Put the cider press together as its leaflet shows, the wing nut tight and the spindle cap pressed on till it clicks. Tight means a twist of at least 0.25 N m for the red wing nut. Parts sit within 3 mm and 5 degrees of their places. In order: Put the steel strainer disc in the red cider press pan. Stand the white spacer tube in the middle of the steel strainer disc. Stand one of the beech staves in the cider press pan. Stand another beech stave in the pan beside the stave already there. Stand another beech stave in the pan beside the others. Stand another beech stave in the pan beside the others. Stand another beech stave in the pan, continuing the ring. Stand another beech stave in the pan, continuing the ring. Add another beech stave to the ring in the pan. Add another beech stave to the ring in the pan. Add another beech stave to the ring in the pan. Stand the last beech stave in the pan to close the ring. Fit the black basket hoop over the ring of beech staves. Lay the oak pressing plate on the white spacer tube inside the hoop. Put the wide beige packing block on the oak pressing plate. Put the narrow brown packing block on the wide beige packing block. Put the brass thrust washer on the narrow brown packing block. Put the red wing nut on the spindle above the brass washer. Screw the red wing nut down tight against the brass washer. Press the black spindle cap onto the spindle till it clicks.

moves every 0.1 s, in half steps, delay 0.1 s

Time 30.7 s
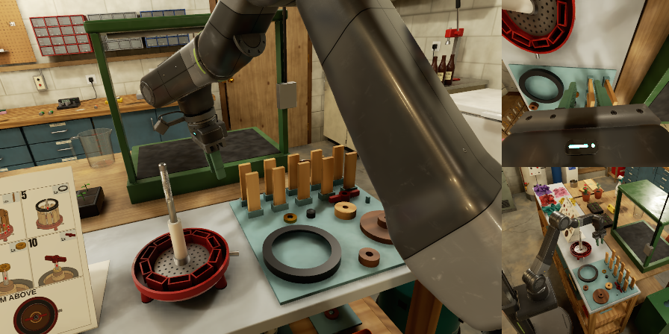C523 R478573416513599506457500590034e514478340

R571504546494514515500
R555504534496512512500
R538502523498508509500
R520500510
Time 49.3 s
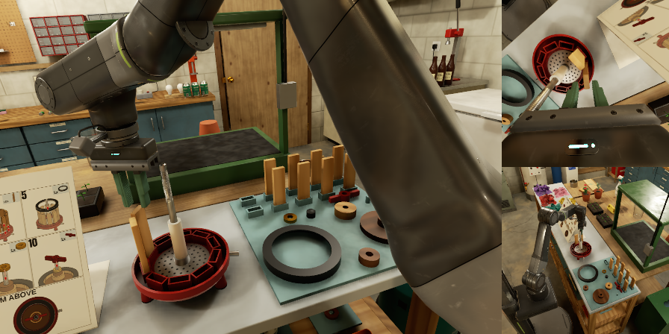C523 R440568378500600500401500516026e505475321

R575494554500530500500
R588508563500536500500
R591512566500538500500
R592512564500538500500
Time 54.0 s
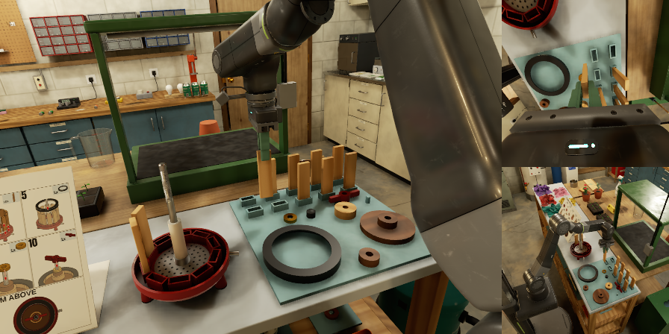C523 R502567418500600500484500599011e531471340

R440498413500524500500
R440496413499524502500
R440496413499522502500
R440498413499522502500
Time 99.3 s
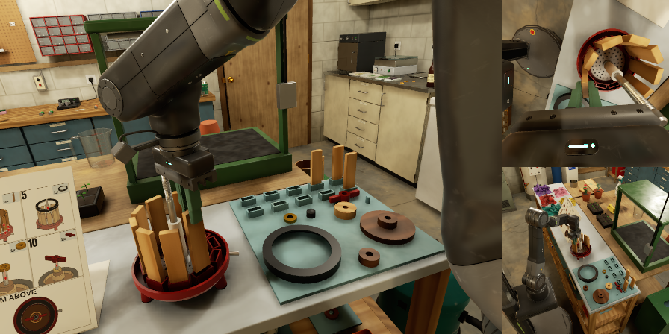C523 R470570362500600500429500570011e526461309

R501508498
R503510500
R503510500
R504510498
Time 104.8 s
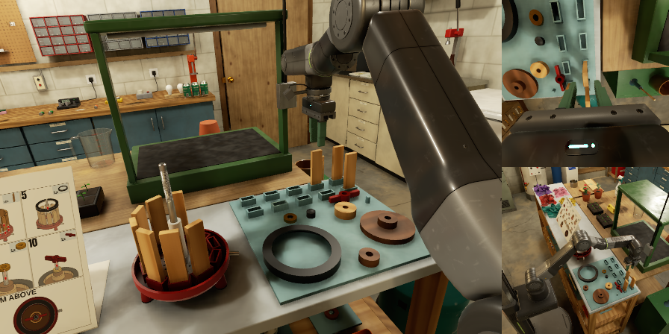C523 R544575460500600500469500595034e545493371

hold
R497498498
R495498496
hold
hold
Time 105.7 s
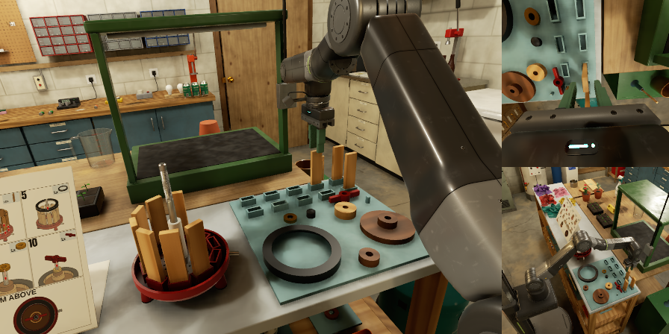C523 R544581460500600500469500595034e545494372

R500520497
hold
hold
R500498497500500500466
hold
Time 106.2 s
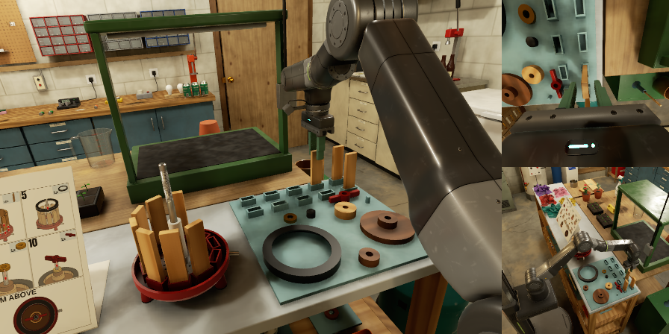C523 R544585460500600500469500595034e544496373

hold
R501498498
hold
hold
R500494497
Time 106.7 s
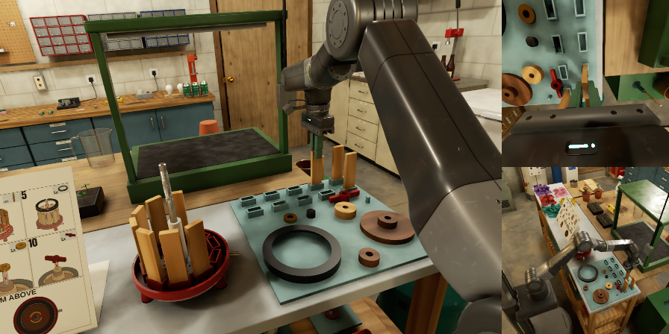C523 R544585460500600500469500595011e544496373

R500470497
R498444496
R493426490501504498500
R483424482500506500500
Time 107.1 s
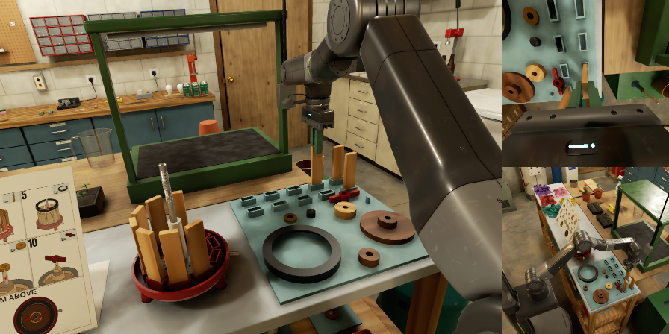C523 R544579460500600500469500595011e545494371

R462444467500512500500
R443470450500518500500
R428486436500520500500
R423492430500522500500
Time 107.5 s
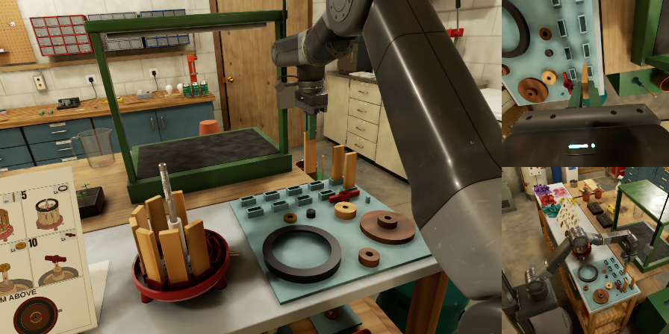C523 R536568454500600500478500598011e542486364

R421496428500524500500
R421498428500524500500
R421498428499524502500
R421496428499524502500
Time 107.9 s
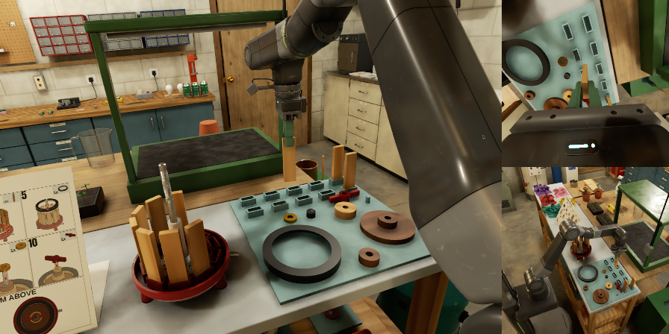C523 R519567439500600501495499600011e535478352

R423496430500524500500
R422496431500524500500
R422496431499524502500
R423498430499524502500
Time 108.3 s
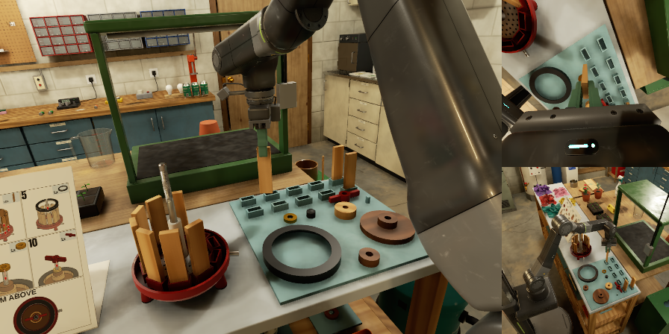C523 R502567424500600501514499599011e529473342

R421498428500524500500
R421496428500524500500
R423498430499524502500
R426500429499522502500
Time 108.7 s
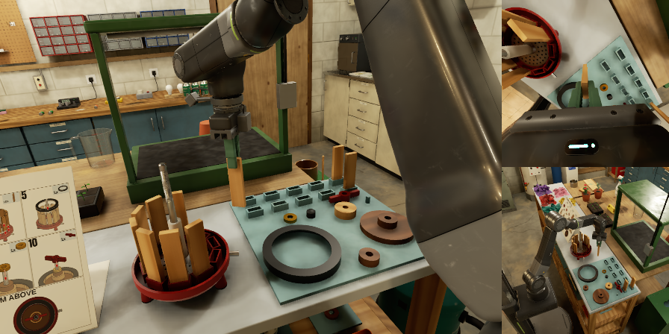C523 R484566409501600501532499595011e524470333

R431508436499516502500
R440514443500510500500
R458516456500506500500
R473512470
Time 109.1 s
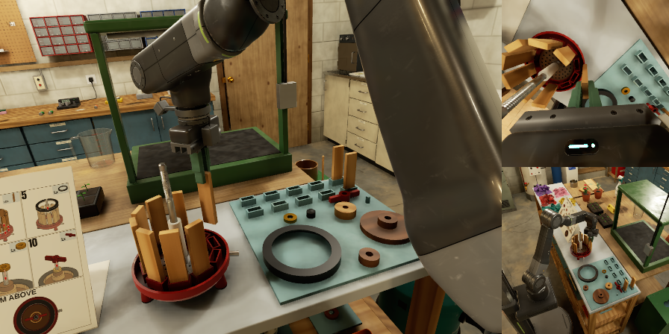C523 R469568395501600500543500590011e518470327

R489504484
hold
hold
R503498500
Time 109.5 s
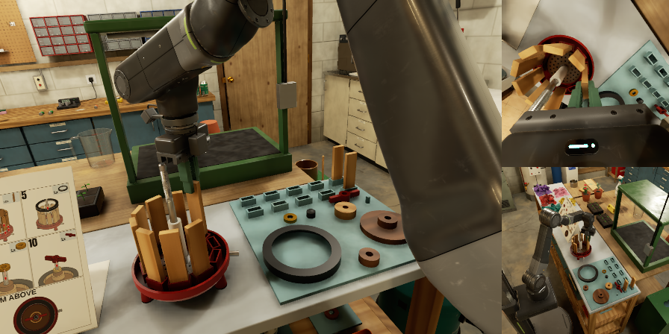C523 R465570391500600500544500590011e516470326

hold
hold
R506498499
hold
hold
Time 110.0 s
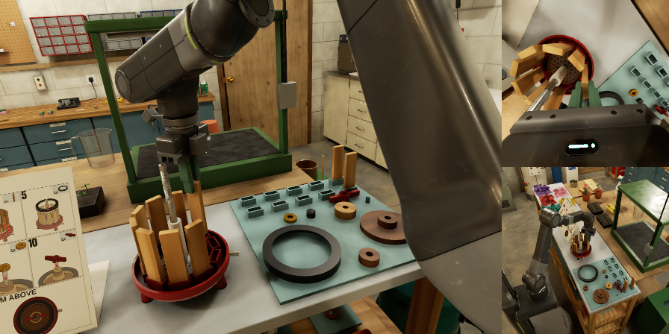C523 R465570391500600500544500590011e516470326

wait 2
R501502498
R501506498
R501510498
R502510497
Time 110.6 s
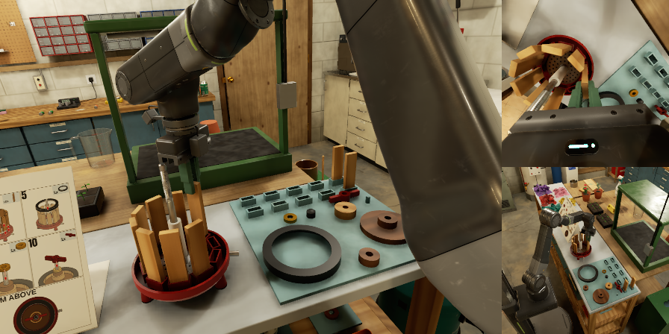C523 R465571391500600500544500590011e516470326

R504510498
R504508498
R504508498
R502510497
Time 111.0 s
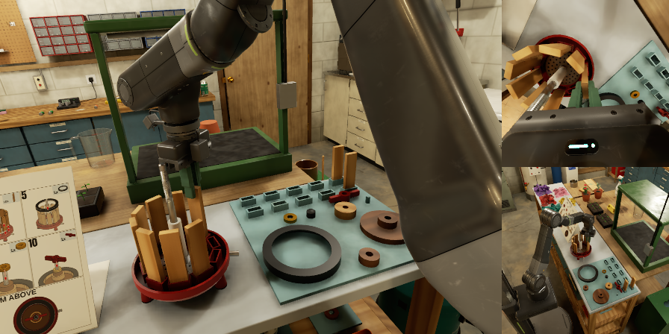C523 R465574391500600500544500590011e515471327

R502510497
R503510500
R503510500
R503508500
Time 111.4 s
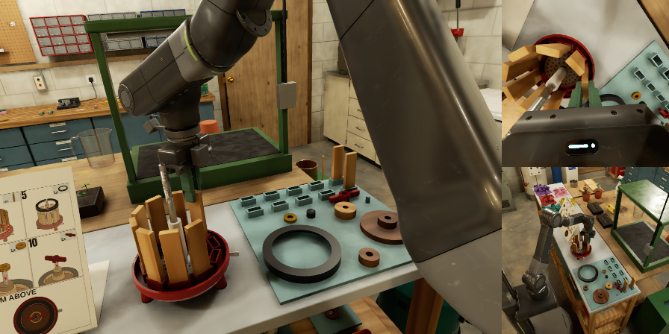C523 R465576391500600500544500590011e514471327

R504504498
R504498498
hold
hold
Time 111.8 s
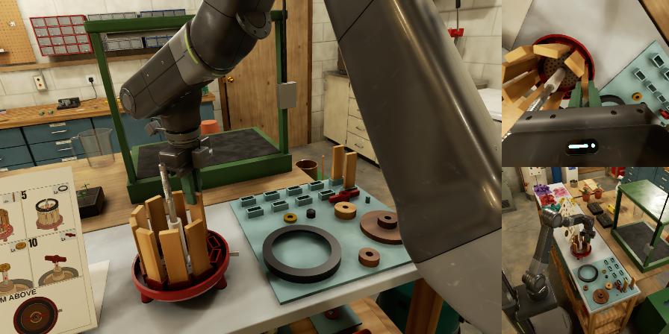C523 R465577391500600500544500590011e514472328

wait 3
R501498498500500500515
hold
hold
R504498498
hold
hold
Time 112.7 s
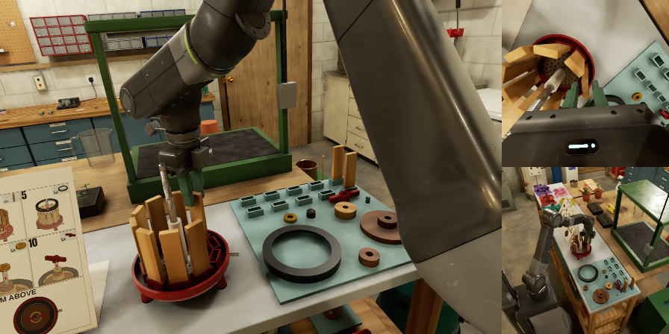C523 R465577391500600500544500590026e514472328

R503492500
R504468501
R512448504500498500508
R532450514500494500500
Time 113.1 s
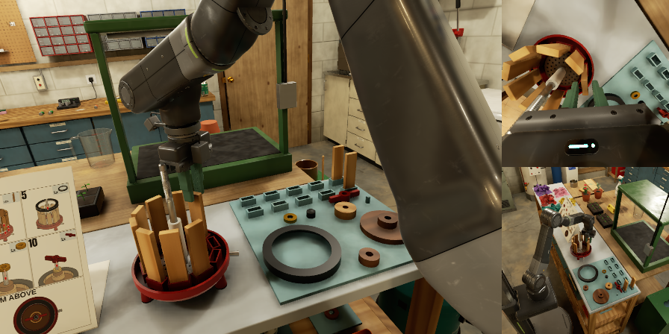C523 R465573391500600500544500590034e515471327

R554468528500488500500
R574488541500484500500
R590500550500482500500
R598506553500480500500
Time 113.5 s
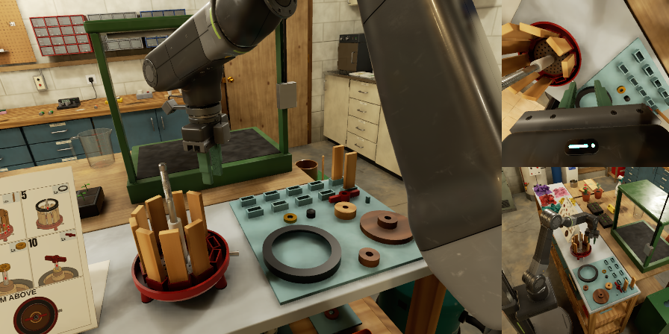C523 R478568399500600500535500594034e521468328

R598506553500480500500
R598506553500480500500
R598506553501480498500
R596506555501478498500
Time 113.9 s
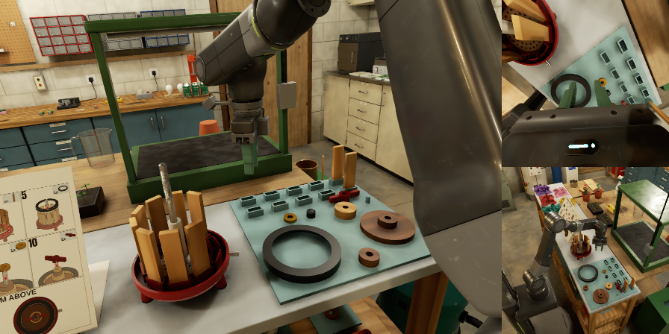C523 R499569411499600500521501598034e529468334

R595506554500478500500
R596506555500480500500
R598506553501480498500
R598506553503480500500
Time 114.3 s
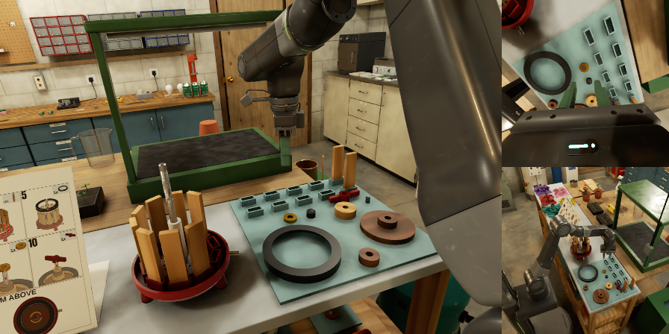C523 R519571423500600499505501600034e536470341

R595506554503480500500
R595506554501480498500
R595506554500480500500
R596506552500480500500
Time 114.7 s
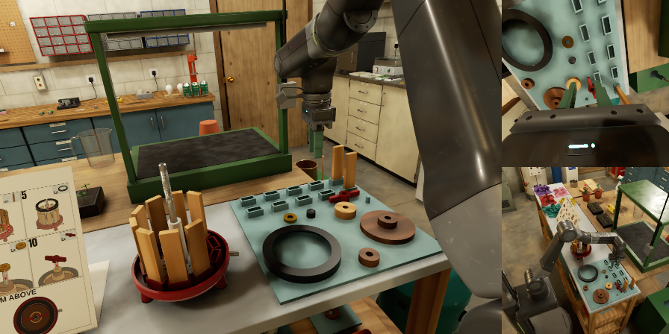C523 R540573435500600500489500599034e544474350

R594506551501480498500
R585506546501482498500
R572504541501484498500
R556502532501488498500
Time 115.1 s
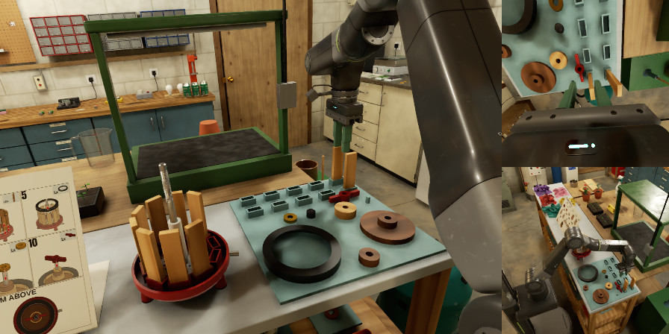C523 R560574446500600500475500597034e552480359

R540502523500492500500
R523500510500496500500
hold
hold
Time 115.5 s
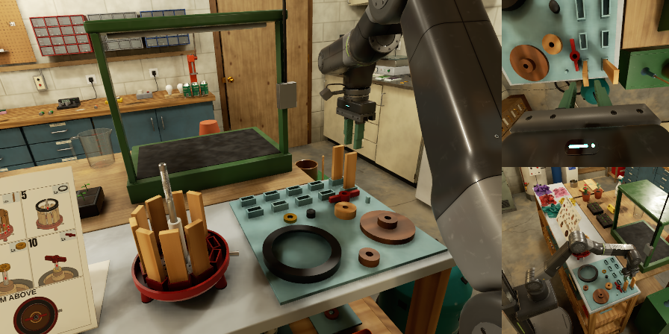C523 R567575451500600499470500595034e556484364

hold
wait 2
R497500498
R495500496
hold
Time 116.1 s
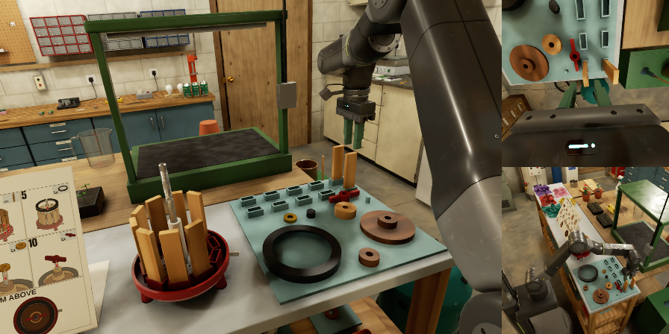C523 R567575451500600500470500595034e556484364

hold
R498502499
R498522499
R500542497
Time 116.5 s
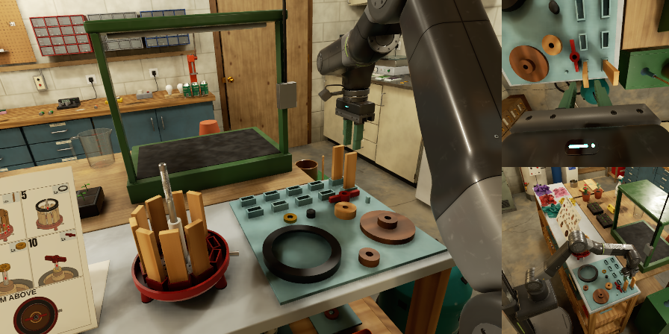C523 R567576451500600500470500595034e556484364

R500546497
R500536497
R500520497
hold
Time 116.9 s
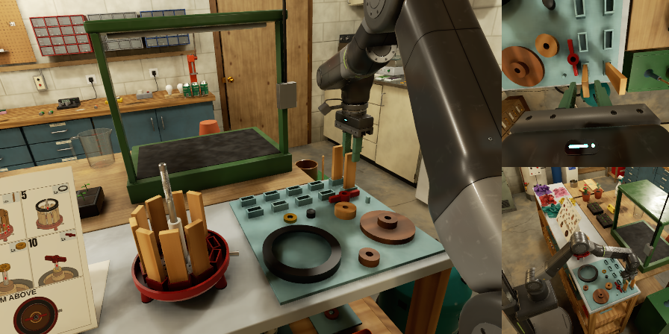C523 R567585450500600499470500595034e556487367

hold
R498496499500500500466
R498498499
hold
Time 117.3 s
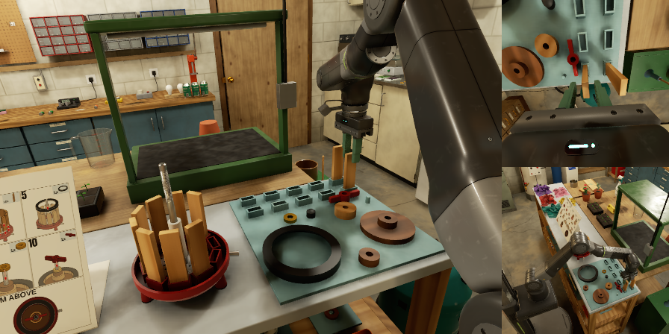C523 R567585451500600499470500595034e556487367

hold
hold
hold
R500492497
R500470497
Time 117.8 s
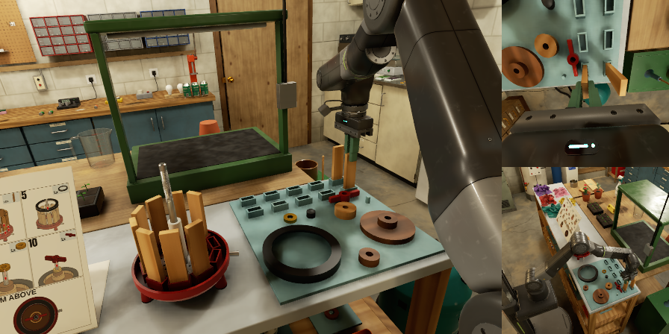C523 R567585451500600499470501595011e556487367

R498442496
R492426491500496500500
R480424480500492500500
R458444463500484500500
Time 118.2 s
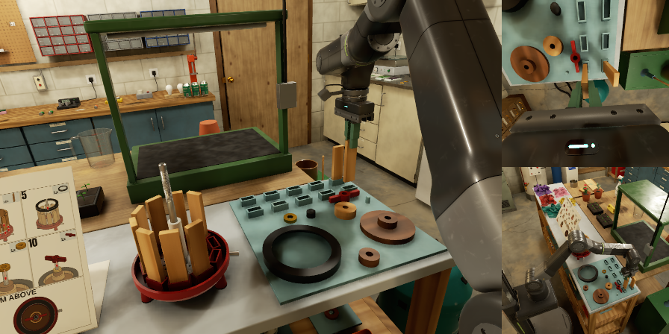C523 R565573450500600500468500595011e556484364

R438470446500478500500
R424488435500472500500
R417494430500470500500
R417498428500468500500
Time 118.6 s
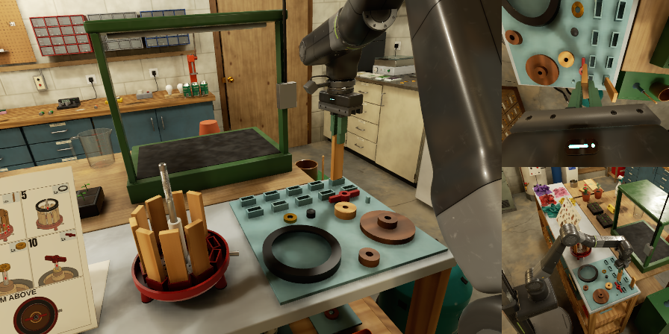C523 R551567438500600500452500587011e551475353

R417498428500468500500
R418496429500470500500
R418496429499470502500
R417498430499470502500
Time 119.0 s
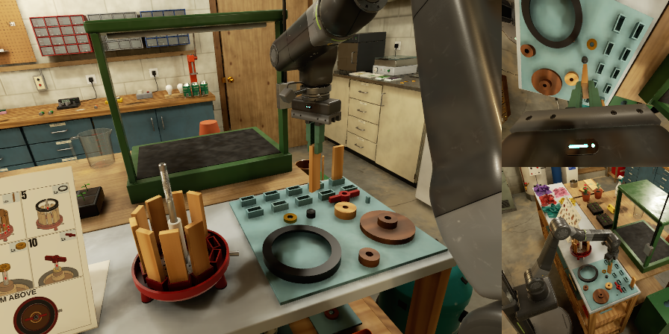C523 R533567423501600500432500574011e544468341

R417498430500470500500
R417496428500468500500
R417496428499468502500
R418498429499470502500
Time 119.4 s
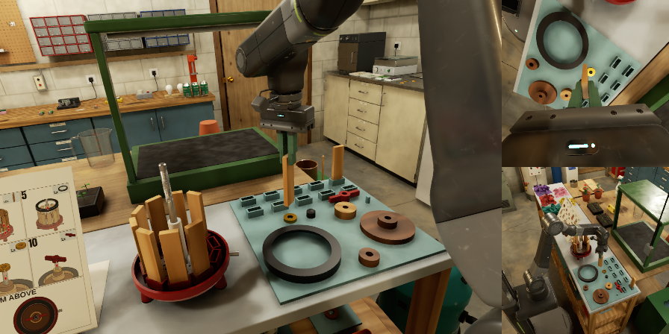C523 R515566407501600500417500556011e539464330

R420498430499470502500
R418498429500468500500
R418496429500470500500
R418498429499470502500
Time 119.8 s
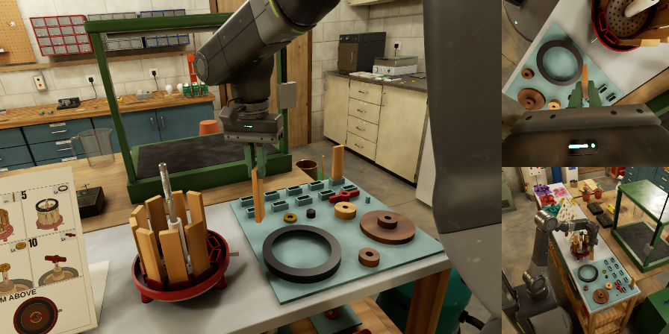C523 R497566392501600500406501535011e534462322

R421500428499472502500
R428508433499478502500
R438514439499486502500
R456516455499492502500
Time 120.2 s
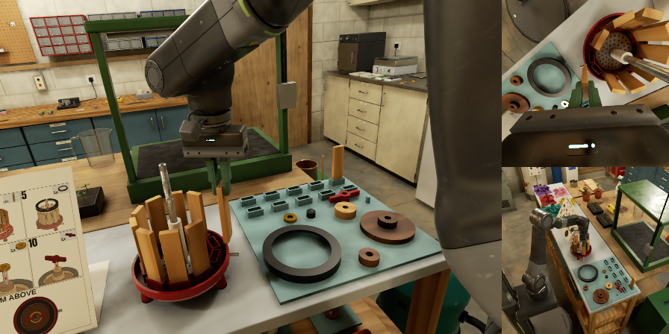C523 R480568378500600500401500517011e529461315

R473512470
R488506483
hold
hold
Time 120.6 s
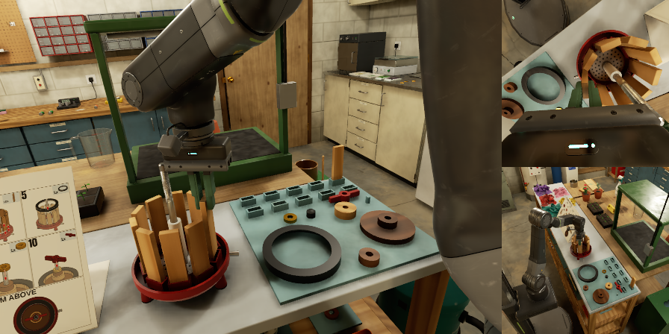C523 R474570372500600500401500515011e526462314

hold
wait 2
R506500502
hold
hold
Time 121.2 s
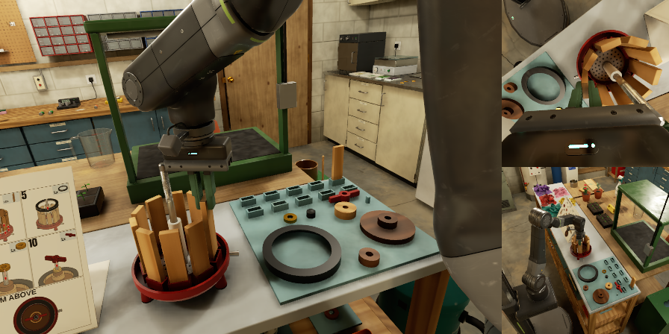C523 R475570372500600500401500515011e526462314

R502498497
hold
hold
R501502498
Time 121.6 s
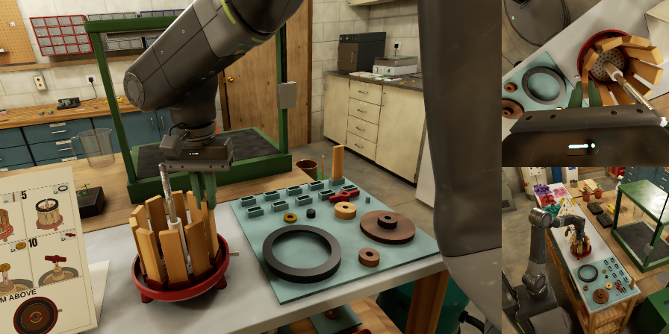C523 R475570372500600500401500515011e526462314

R501506498
R502508497
R502508497
R503510500
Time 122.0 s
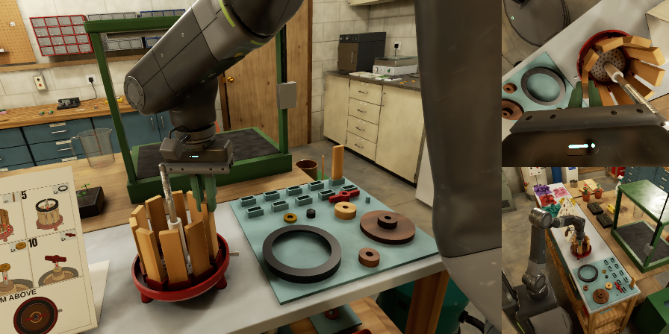C523 R475571372500600499401500515011e526462314

R503510500
R501510498500500500500
R501510498
R503510500
